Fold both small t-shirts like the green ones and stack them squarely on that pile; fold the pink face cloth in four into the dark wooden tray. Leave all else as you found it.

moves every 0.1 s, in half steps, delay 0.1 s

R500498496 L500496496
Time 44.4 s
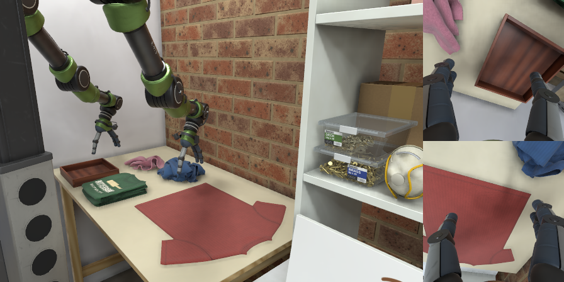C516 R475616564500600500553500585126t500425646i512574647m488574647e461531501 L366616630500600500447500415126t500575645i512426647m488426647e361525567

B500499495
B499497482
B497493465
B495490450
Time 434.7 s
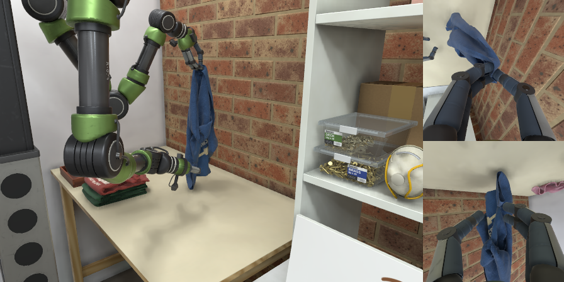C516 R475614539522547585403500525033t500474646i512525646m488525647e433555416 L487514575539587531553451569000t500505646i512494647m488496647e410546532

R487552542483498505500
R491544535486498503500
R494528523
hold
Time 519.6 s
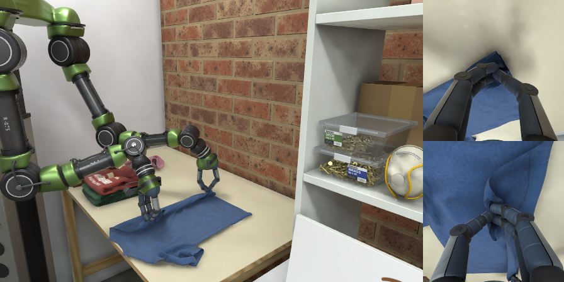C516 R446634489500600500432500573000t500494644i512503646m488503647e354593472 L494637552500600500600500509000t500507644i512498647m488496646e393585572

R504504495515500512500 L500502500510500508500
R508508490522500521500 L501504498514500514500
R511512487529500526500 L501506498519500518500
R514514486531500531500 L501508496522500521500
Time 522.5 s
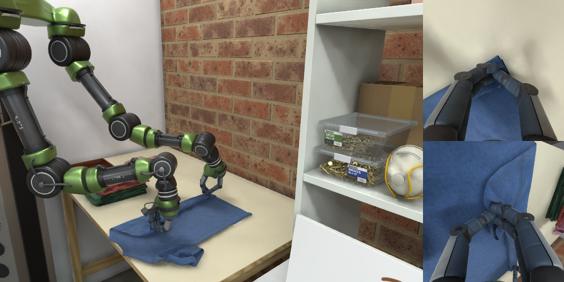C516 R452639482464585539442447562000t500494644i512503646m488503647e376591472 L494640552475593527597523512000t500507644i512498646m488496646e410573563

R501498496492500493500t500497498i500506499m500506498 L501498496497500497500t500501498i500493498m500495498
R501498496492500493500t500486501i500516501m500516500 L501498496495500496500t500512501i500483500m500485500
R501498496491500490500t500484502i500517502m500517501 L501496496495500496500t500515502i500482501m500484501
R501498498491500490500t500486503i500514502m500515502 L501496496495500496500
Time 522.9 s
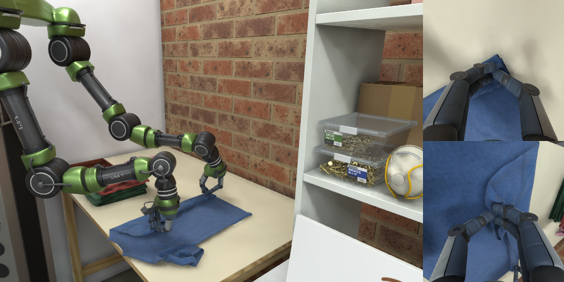C516 R453639482466587536441450564000t500493643i512506645m488505645e375591472 L495640551476593526597522512000t500507643i512495645m488494645e410573563

R501498498490500492500t500495501i500505501m500506501 L501496496495500496500t500505501i500494501m500495501
R501498496490500492500m500501500 L501498496495500496500i500499500
R503498497490500492500i500499500 L501498496495498496500i500501500
R501498496493500491500t500501500 L501498498
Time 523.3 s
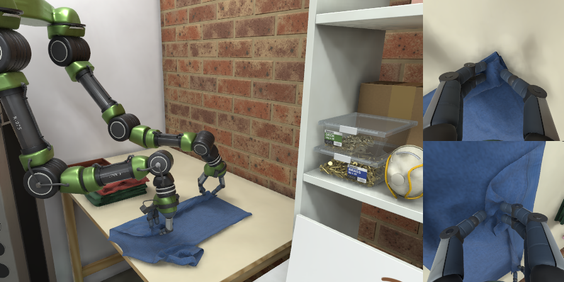C516 R453639481470590532439456566024t500479646i512520647m488520647e373591472 L495640551478595524597520511024t500521646i512480647m488480647e409574563

R501498498494500493500 L501498498497500497500
L500498500
hold
hold
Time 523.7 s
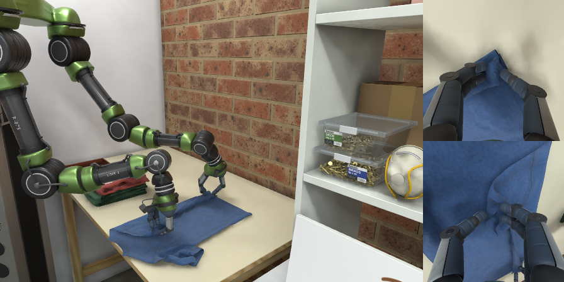C516 R454639480474593528437462568023t500480646i512519647m488520647e371592472 L496640550479595522598519511023t500520646i512481647m488481647e408574564

hold
R504500495492498493500 L506498496493500495500
R510502489483498483500 L513498488485500488500
R515504482475498476500 L522498480479500482500
R522502476470500472500 L526498475478500479500
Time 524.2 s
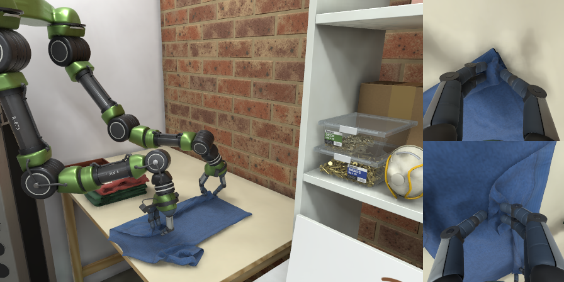C516 R455640480477594524435467569023t500480646i512519647m488520647e370592473 L497640549482597519598516511023t500520646i512481647m488481647e408575564

R526498471469500469500 L531494469477500476500
R531490467471500470500 L532490465479500477500
R526480471477500476500 L527482467484500481500
R518470479484500486500 L520474473488500487500
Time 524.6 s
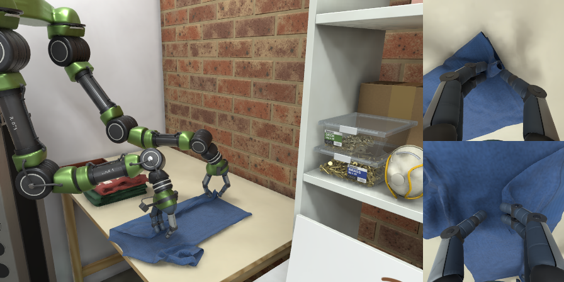C516 R459640475493599508432490572022t500480646i512519647m488520647e366592473 L502639544494600506599506509023t500520646i512481647m488481647e406576565

R511458487 L513462481492500493500
R507450494495500496500 L507456488495500496500
R501446496 L503452492
R501450498 L500454496498500499500
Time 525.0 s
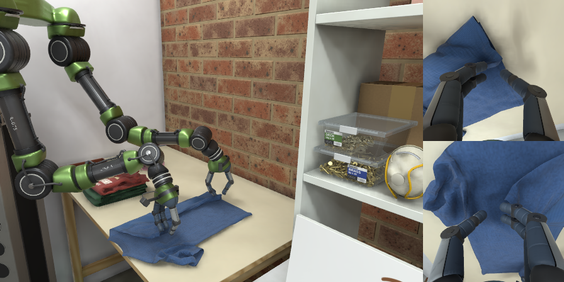C516 R462634472499600501431499573022t500480646i512519647m488520647e366592473 L506634540500600501600500509023t500520646i512481647m488481647e406576565

R498464499 L499466497
hold
hold
hold
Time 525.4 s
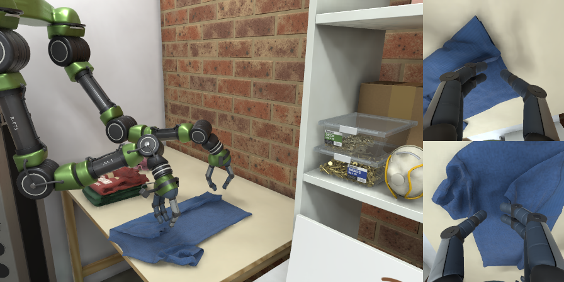C516 R462628471500600500431500573022t500480646i512519647m488520647e367592473 L506629540500600500600500509023t500520646i512481647m488481647e406576565

hold
hold
hold
L497498503
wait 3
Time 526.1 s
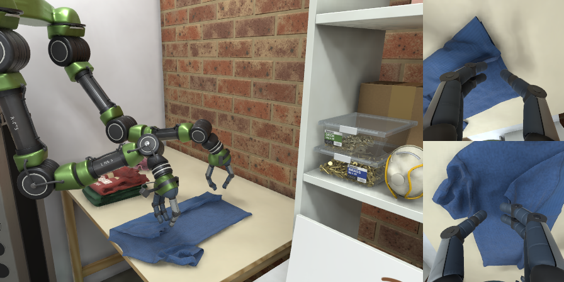C516 R462627471500600500431500573022t500480646i512519647m488520647e367592473 L506628540500600500600500509023t500520646i512481647m488481647e406576565

hold
B502497500
B509488500
B519476500
B528465500
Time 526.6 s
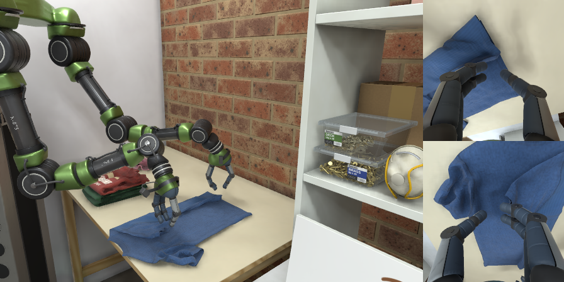C516 R463627471500600500431500573022t500480646i512519647m488520647e369592471 L506628539500600500600500509023t500520646i512481647m488481647e407576563

B533458500
B534456500
B531460500
B525468500
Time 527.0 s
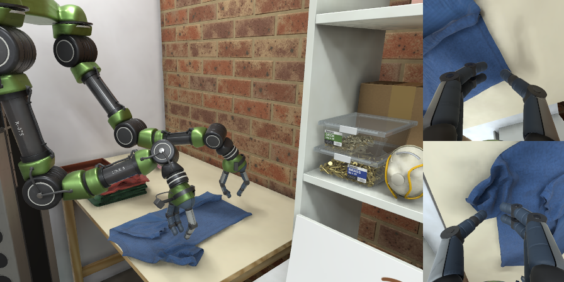C516 R478628452499600500431499573022t500480646i512519647m488520647e382592454 L521629520499600500600501509023t500520646i512481647m488481647e421576546

B517478500
B507491500
hold
hold
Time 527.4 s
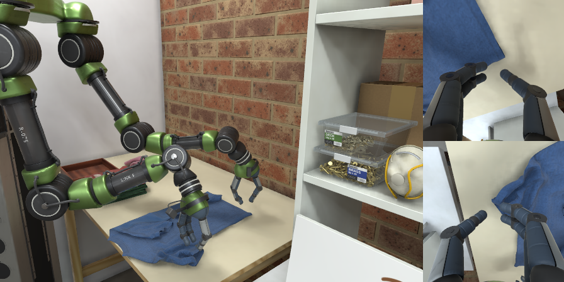C516 R485628441499600501431499573022t500480646i512519647m488520647e390592444 L529629510499600500600500509023t500520646i512481647m488481647e428577536

hold
hold
hold
hold
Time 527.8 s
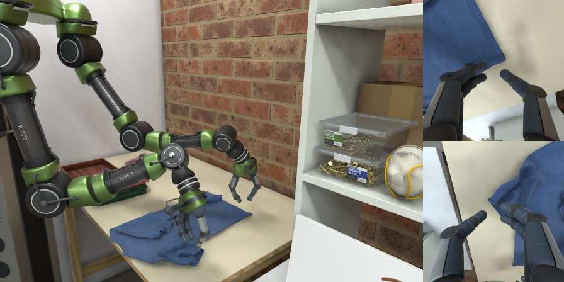C516 R484627443500600500431500573022t500480646i512519647m488520647e389592444 L528628512500600500600500509023t500520646i512481647m488481647e428576536

hold
hold
hold
hold
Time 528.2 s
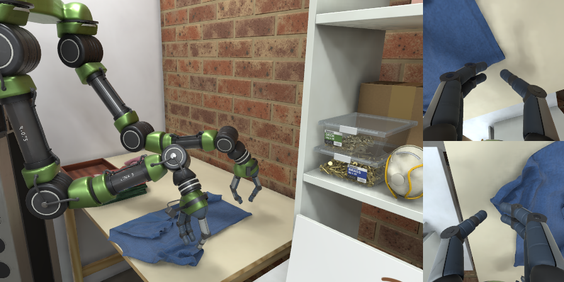C516 R485627442500600500431500573022t500480646i512519647m488520647e390592444 L528628511500600500600500509023t500520646i512481647m488481647e428576536

hold
hold
R490516505t500499500i500501500 L499518502500494500500t500499500i500501500m500501500
R481534510 L500536504500488500500
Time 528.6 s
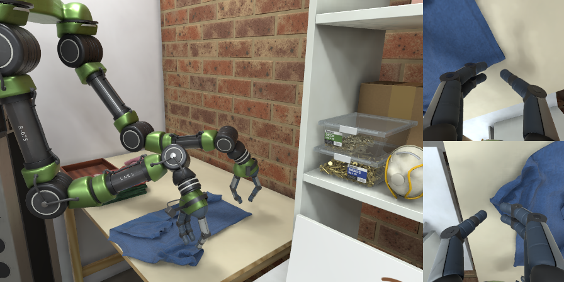C516 R485628442500600500431500573022t500480646i512519647m488520647e390592444 L528628511500600500600500509023t500520646i512481647m488481647e428576536

R479550511 L502550505500486500500
R483556511 L503554503m500501500
R489560507 L503554503501492498500
R492558505 L502552501
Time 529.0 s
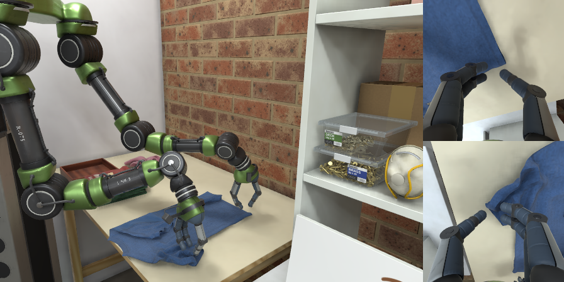C516 R482634444500600500431500573024t500479646i512520647m488520647e386593444 L529635511499600500599501515021t500520646i512482646m488481647e429576536

R495542502 L499536502
hold
R497506501
hold
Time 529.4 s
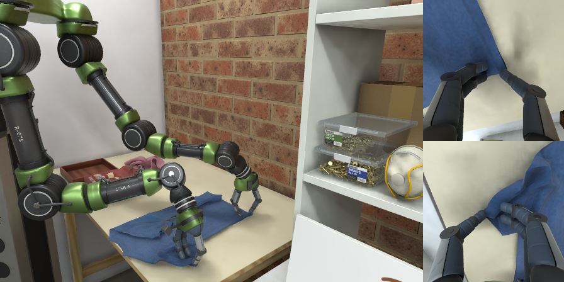C516 R482642444499600500431500573024t500479646i512520647m488520647e384593444 L529642511500600500599500517021t500519646i512482646m488482647e430575535

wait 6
L498500499
R499502502 L498502499
L498504499
L497506501
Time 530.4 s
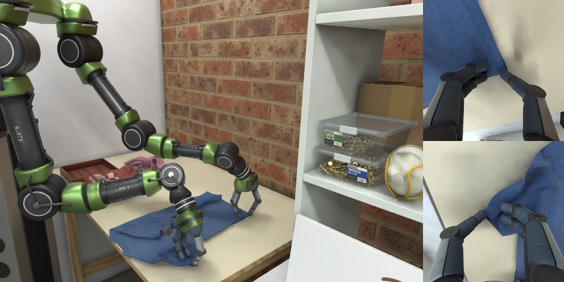C516 R482642444500600500431500573024t500479646i512520647m488520647e384593444 L529643512500600500598500517021t500519646i512482646m488482647e430575535

R497502501 L497508501
L497508501
R498502499 L497508501
Rm500501500
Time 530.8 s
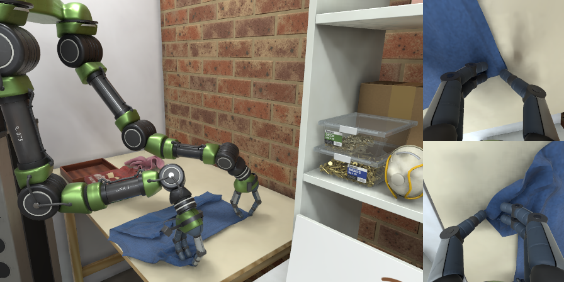C516 R481643444500600500431500573024t500479646i512520647m488519647e384593444 L529643511500600500599500517020t500519646i512482646m488482646e430575535

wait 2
R499500502
R499502502
L497506501i500500501
R500504500i500499499
Lm500499501
hold
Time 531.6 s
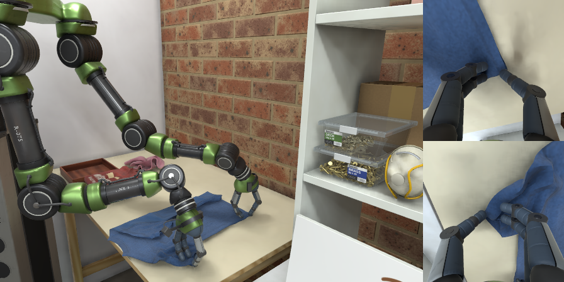C516 R482643444500600500431500573024t500479646i512520646m488520646e385593444 L529643511500600500599500517020t500519646i512482647m488482646e431574535

hold
R497502501t500506500i500496501m500496501 L496506500t500494500i500505500m500505500
R497504503 L495504502
R494504504m500495500 L493504502i500505500m500505500
R494504504t500506500i500495500m500495500 L493506502t500494500i500505500m500505500
R494504504t500506500i500495500m500495500 L491506501t500495500i500505500m500505500
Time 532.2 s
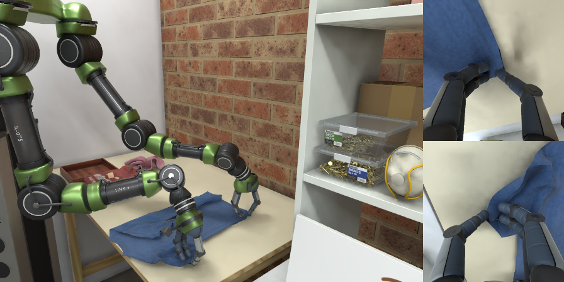C516 R481643445500600500431499573016t500484646i512517647m488517647e384593444 L529643511500600500599500517012t500515646i512486647m488486646e430575535

R494504504t500506500i500495500m500495500 Lt500495500i500505500
R494504504t500506500i500495500m500495500 L492506499t500494500i500505500m500504500
R494504504t500506500i500495500m500495500 L492506499t500495500i500504500m500504500
Rt500506499i500495500m500496500 Lt500494499i500505500m500504500
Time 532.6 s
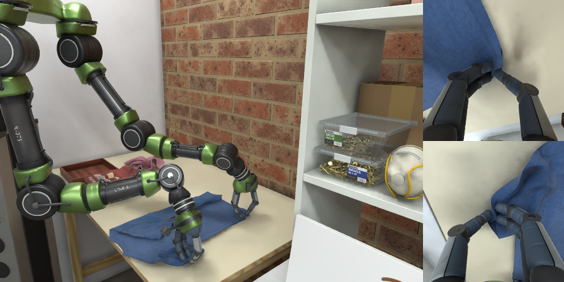C516 R481643446500600500431499573004t500490646i512511647m488511646e384593444 L528643511500600500599500517001t500509646i512491646m488491646e429575535

R495504502t500506499i500495500m500496500 L493506502t500499499i500505500m500505500
Rt500504499i500495500m500495500 Li500506500m500505500
R497506501t500502499i500494500m500495500 L496506500i500501500m500506500
Ri500499500m500494500 Li500500499m500506499
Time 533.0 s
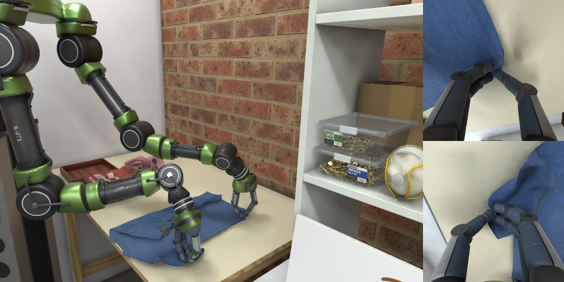C516 R480643446500600500431500573000t500493647i512509647m488508647e383593444 L528643511501600500598499517000t500509646i512494647m488493647e429576535

Ri500499499m500494500 Lt500492496i500506497m500505497
R498506499i500497499m500496500 Lt500480490i500516493m500514493
Rt500515493i500488495m500490495 Lt500470481i500524487m500522487
Rt500526485i500479490m500482490 L497504501t500468479i500526485m500525485
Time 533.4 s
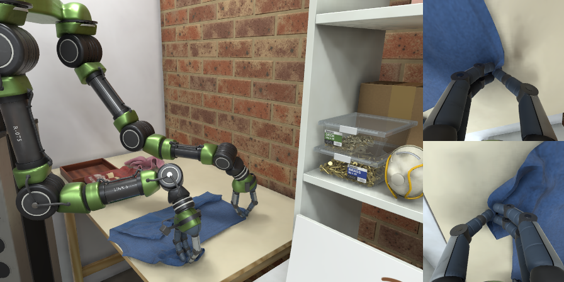C516 R480643446500600500431500573000t500491647i512508647m488505648e384593444 L527643511500600500599500517000t500509646i512494647m488495647e429576535

Rt500534477i500473485m500476485 Lm500522487
Lt500474482m500518489
Rt500532479i500475486
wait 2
R492492505498502499500 L496496505498498499500
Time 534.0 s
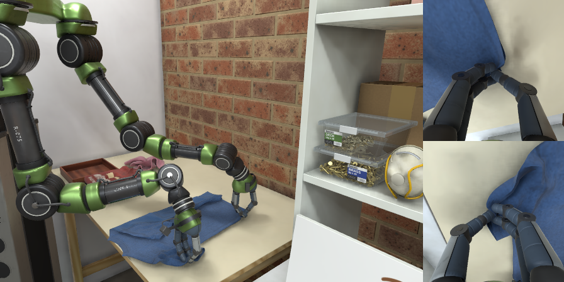C516 R480643446500600500431500573000t500494646i512506647m488504646e383593444 L527643511500600500598500517000t500504643i512495646m488502644e429576535

R488480510497502497500 L493488508496498499500
R486470514t500531479 L492482510494498498500
R484464515497500497500 L492478510495500496500
R483462517497500497500 L492476510493500495500
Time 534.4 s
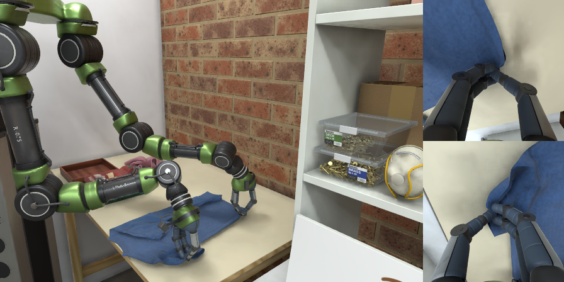C516 R479641447501600499432501573000t500494645i512506646m488504646e382593444 L527642512501600499598499518000t500504643i512495646m488502644e427577536

R484464515496500499500 L492478510
R490474511 L493484508496500499500
R493486506498500499500
Lt500474483
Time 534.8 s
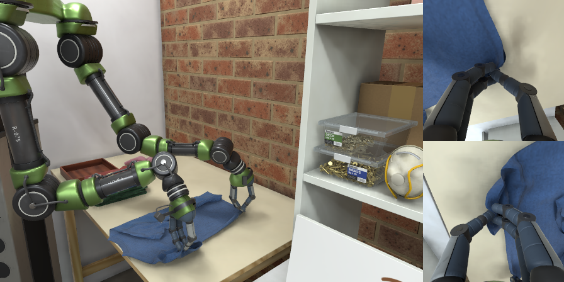C516 R477635449502600497432503573000t500494645i512506646m488504646e381593443 L526639513503600496598498518000t500504643i512495646m488502644e424579538

hold
hold
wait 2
R491484507 L497494503499500497500
R483468517498500499500 L493488508497498497500
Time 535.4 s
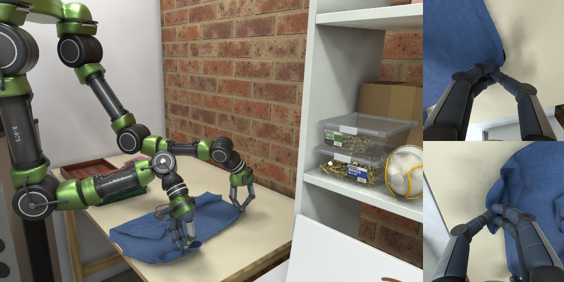C516 R477635450502600497432504573000t500494645i512506646m488504646e380593443 L526639513503600496598498518000t500504643i512495646m488502644e424579538

R476454525497500497500 L490482511494498493500
R469448531495500496500 L486480514492498493500
R463446537495500496500 L485482518490498492500
R458444544493500495500 L482484519490498492500
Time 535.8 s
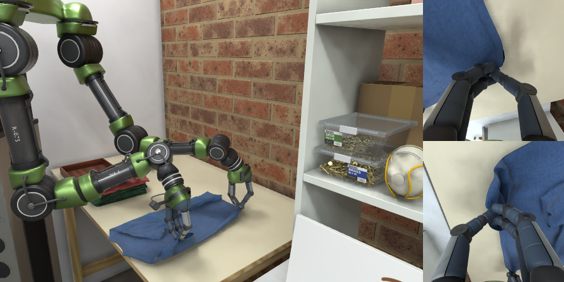C516 R473628454504600495432506573000t500494645i512506646m488504646e379593443 L525636515506600492598495519000t500504643i512495646m488502644e421581540

R450444554491500495500 L479486522487498489500
R440446563490500492500 L476486525485500488500
R431462571490500492500 L475490527481500487500
R428482574488500491500 L473494528482500485500
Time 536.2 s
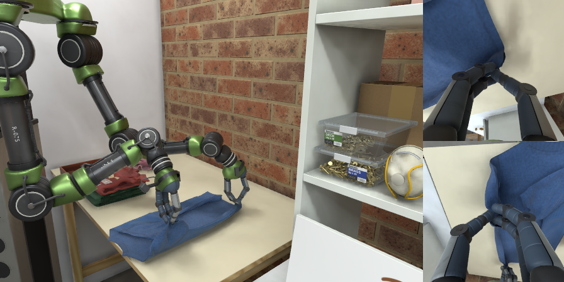C516 R465619462508599490432513572000t500494645i512506646m488504646e377593443 L522634518512598485598491520000t500504643i512495647m488502644e415585543

R428512574491500490500 L473504528482498485500
R431534571491500490500 L474510525485496484500
R436548564493500491500 L477512521486496486500
R445552557493500491500 L481512516488498487500
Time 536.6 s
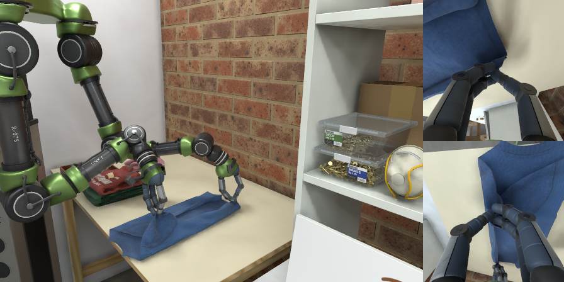C516 R455620473513598485433520572000t500494645i512506646m488504646e373593440 L518634522519595477596486522000t500503643i512495647m488502644e406589547

R453554547495500492500 L484512515490498488500
R460554539495498492500 L487512512491500490500
R467552533 L488514510493500491500
R471548528496500494500 L491510507494500493500
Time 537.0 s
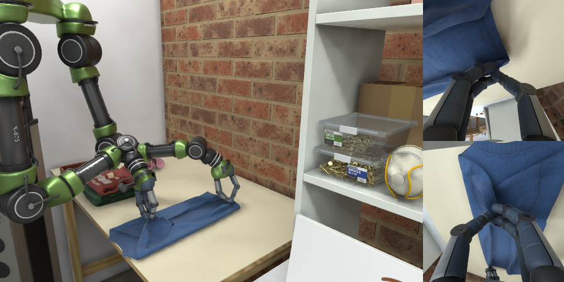C516 R447629482519596480434527570000t500494645i512506646m488504646e373593438 L516637525526592471595481524000t500503643i512495647m488502644e399591549

R480532518 L493508506
R490516509499500497500
hold
R497502501 L498500499501500498500
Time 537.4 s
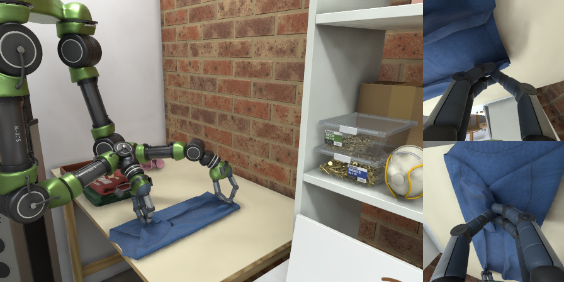C516 R444635485521595479435530570000t500494645i512506646m488504646e373593437 L515638526528591469595479525000t500503643i512495647m488502644e397591550

hold
hold
hold
hold
hold
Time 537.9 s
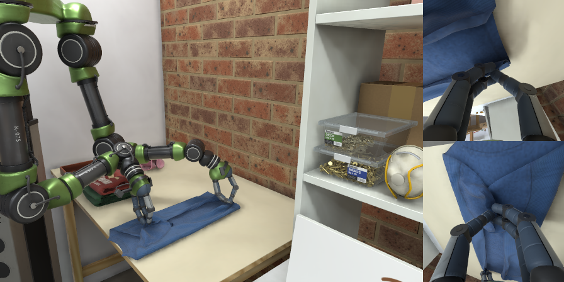C516 R444635485521596479435529570000t500494645i512506646m488504646e373593437 L515638526529591469594478525000t500503643i512495647m488502644e396591550

hold
R494502504 L495502502498500499500
R488506510 L494504504
R484510515 L493506506497500497500
R481510516 L493506506
R481510516 L491508507497500497500
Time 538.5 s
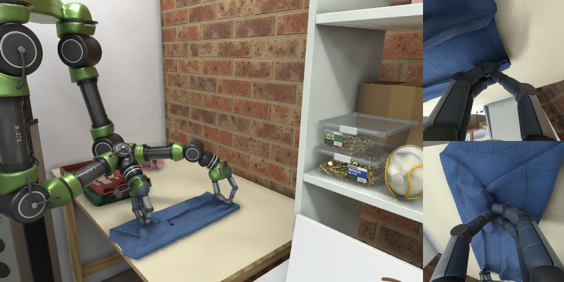C516 R443636486521596479435529570000t500494645i512506646m488504646e373593437 L515639526530590468594478525000t500503643i512495647m488502644e396591550

R481510516 L492508505
R487508512
L497502503498500499500
L497500501
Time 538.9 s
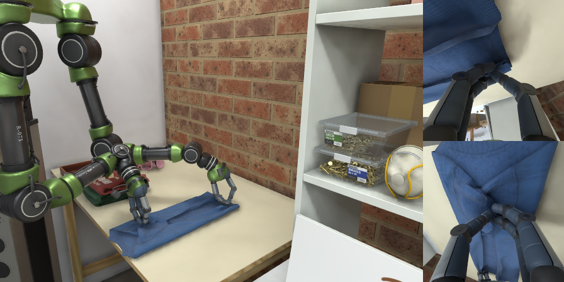C516 R440638489521596479435530570000t500494645i512506646m488504646e374593438 L514640527531589467594477525000t500503643i512495647m488502644e394592551

hold
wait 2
R496498500503500503500 L497498501502500501500t500475484i500525486m500517490
R496498500505500504500t500521486i500484491m500486491 L495496502504500501500t500484490i500517491m500509494
R495500502506500507500t500502496i500500497m500502497 L495496502505500504500t500501499i500500497m500493500
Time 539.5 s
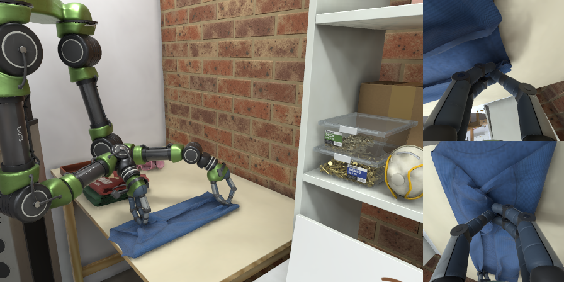C516 R440638489520596479435529570000t500494645i512506646m488504646e374593438 L513640527531589466594477525000t500503643i512495647m488501644e394592551

R495500502506500507500t500488500i500512500m500514500 L495496502505500504500t500514502i500488499m500482502
R495500502506500507500t500485501i500514501m500516501 L497496503505500504500t500517503i500486500m500483502
R495500502507500505500t500484502i500514501m500515502 L497498503505500504500t500518504i500486501
R496500500507500505500t500493501i500507501m500507501 L495498502505500504500t500508501i500494501
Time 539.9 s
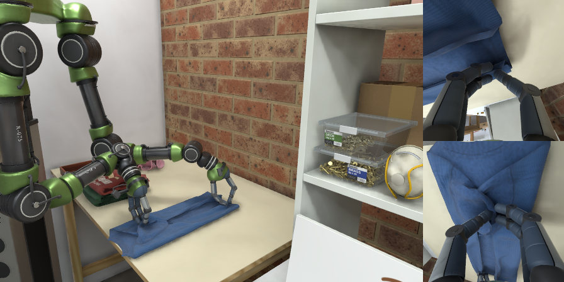C516 R439638490517597483434524571010t500486645i512513646m488513646e374593438 L513640528529591469594478525008t500513644i512487646m488488645e394592551

R497500501506500507500t500499500i500502500m500502500 L495498502505500504500t500502500
R495500502506500507500i500499500m500499500 L494496504506500502500i500501500
R497498503504500506500 L494496504506500502500
R497498503503500503500 L495498502t500495498i500503499m500503499
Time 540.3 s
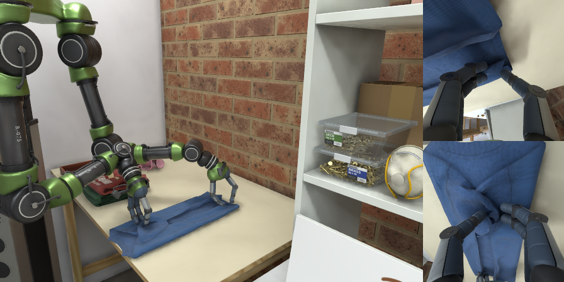C516 R439638490514598486433519571023t500479645i512520646m488520646e373593438 L512640529527592471595480524022t500520645i512481647m488482646e395592551

R497498501 Lt500492497i500506498m500506498
Lt500491497i500506498m500507498
hold
Lt500505503i500496502m500495502
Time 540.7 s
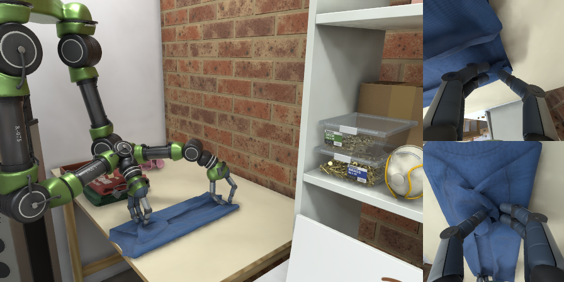C516 R438638491512598487432517572022t500480645i512519646m488519646e373593438 L512640529526593473595480524011t500514643i512486645m488487645e395592551

Li500495502
R495500502503500503500 L497498501502500505500
R491502507508500507500 L494500504510500512500
R487504512511498510500 L488500508519500518500
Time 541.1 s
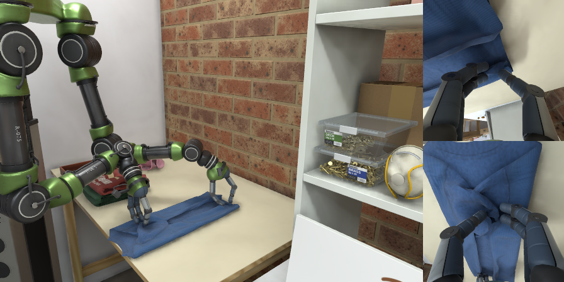C516 R438638491512599488432517572022t500480645i512519646m488519646e373593438 L512640529526593473595480524018t500518646i512483647m488483646e395592551

R483504517512498513500 L484502513524500522500t500501500
R477502521514496514500 L478500520526500527500
R473498526514496514500 L473496526529500530500
R474492525513496511500 L469490527528500527500
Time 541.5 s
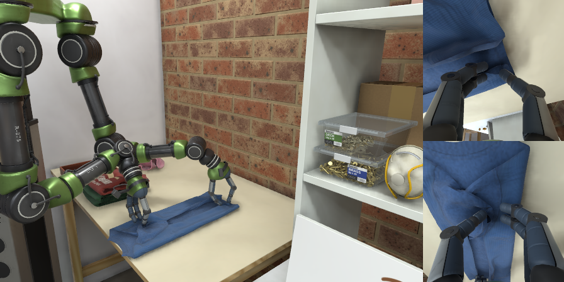C516 R436639493505600494431508572022t500480645i512519646m488519646e373593438 L510641531515598484597489522020t500519646i512482647m488482647e399591550

R480484518508496507500 L470484523522500521500
R490476509505494504500 L474476518514500514500
R497468503 L480468514510500508500
R500462500502494501500 L483460511
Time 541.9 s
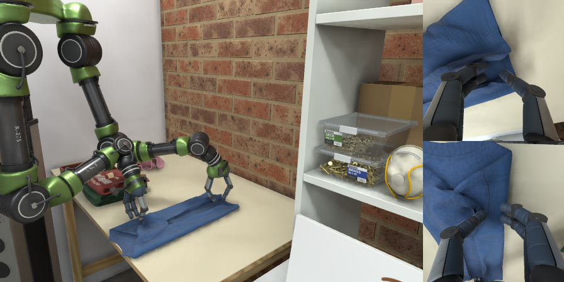C516 R432637497500600500429500570022t500480645i512519646m488519646e373593438 L505639536502600497598499521020t500519646i512482647m488482647e401590549

R501458498500494500500 L486454508503500503500
R503456497 L490452505
R506458496500496500500 L493454502
R506466496 L496462500
